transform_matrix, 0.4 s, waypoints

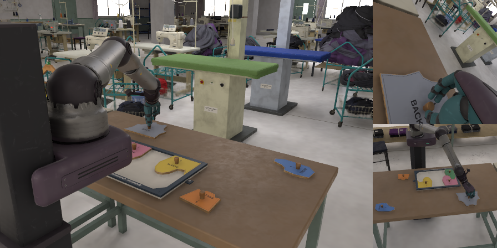R 718 374 40, 0 0 -100, 74 67 0, 20, tips 15 29 125, 24 64 126, 6 65 126, -10 40 66, -21 39 59. Base. Camera -372 -614 554, 77 54 -33, 58 -81 1
matrix: -0.674 0.739 -0.002 0.718 0.739 0.674 -0.001 0.374 0.001 -0.002 -1.000 0.040; gripper: 0.020; thumb: 0.015 0.029 0.125; index: 0.024 0.064 0.126; middle: 0.006 0.065 0.126; ring: -0.010 0.040 0.066; little: -0.021 0.039 0.059
base: 0.000 0.000 0.000

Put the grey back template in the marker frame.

matrix: -0.675 0.738 0.003 0.719 0.738 0.675 -0.001 0.373 -0.002 0.001 -1.000 0.029; gripper: 0.000; thumb: 0.015 0.031 0.125; index: 0.024 0.057 0.126; middle: 0.006 0.056 0.126
base: -0.001 0.000 0.000
